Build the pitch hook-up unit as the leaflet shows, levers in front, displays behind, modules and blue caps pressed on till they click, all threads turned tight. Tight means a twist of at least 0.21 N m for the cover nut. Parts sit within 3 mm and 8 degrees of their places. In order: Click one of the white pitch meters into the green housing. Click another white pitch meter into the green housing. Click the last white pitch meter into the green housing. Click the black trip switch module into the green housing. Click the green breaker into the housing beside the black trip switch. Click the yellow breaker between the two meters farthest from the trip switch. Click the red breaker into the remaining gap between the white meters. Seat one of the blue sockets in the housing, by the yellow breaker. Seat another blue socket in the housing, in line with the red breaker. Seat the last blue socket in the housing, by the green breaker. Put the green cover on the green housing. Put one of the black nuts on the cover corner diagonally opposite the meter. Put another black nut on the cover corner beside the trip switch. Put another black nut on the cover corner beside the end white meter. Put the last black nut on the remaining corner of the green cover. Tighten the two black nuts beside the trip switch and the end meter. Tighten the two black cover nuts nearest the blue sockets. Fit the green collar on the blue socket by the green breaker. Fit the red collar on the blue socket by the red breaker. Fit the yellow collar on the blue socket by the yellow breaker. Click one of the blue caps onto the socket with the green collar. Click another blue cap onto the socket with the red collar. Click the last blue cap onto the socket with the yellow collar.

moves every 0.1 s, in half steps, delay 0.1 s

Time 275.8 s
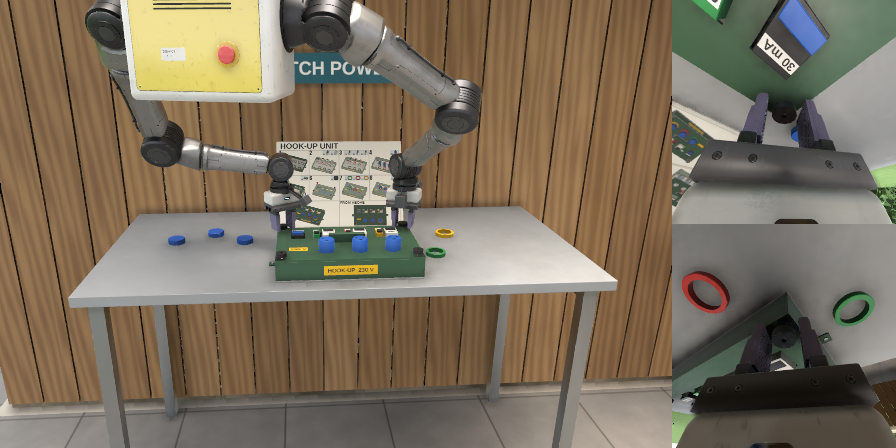C519 R548639640500600500594500466031e570543578 L460639633500600500419500442036e381574622

hold
R500500500500504500500 L501500502500504500500
R500500500500520500500 L501500502500522500500
R500500500500542500500 L501500502500546500500e501482523
R500500500500572500500 L501500502500574500500
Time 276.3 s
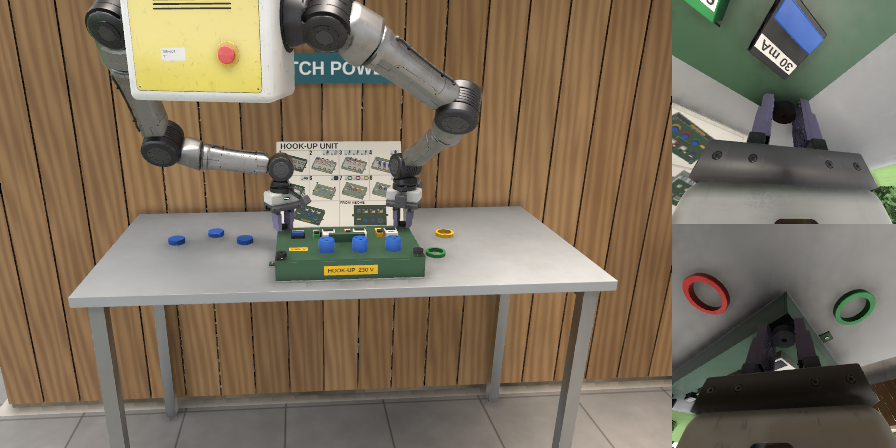C519 R549639640500600500591500458026e570544577 L460639633500600500413500450026e381572624

R500500500500596500500 L501500502500598500500
R500500500500606500500 L501500502500610500500e508464543
R500500500500608500500 L501500502502614499500
R500500500500608500500 L503500500500612500500
R500500500500610500500e496510493 L503500500500612500500e515462540
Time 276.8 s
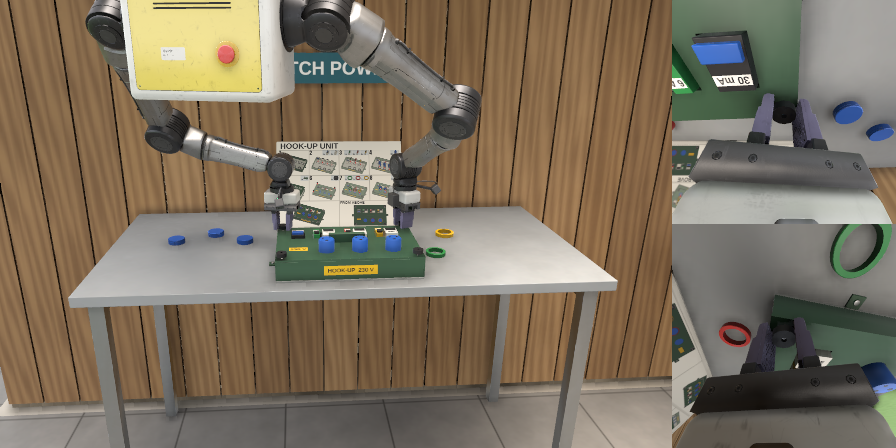C519 R549639639500600500536500407026e569547575 L460639633500600500404500526026e383565632

R501500502500610500500 L503500500500614500500
R501500502500608500500 L503500500500614500500
R501500502500608500500 L503500500499612498500e520462530
R501500502500610500500 L503500500499612498500
R500500503500610500500 L503500500500612500500
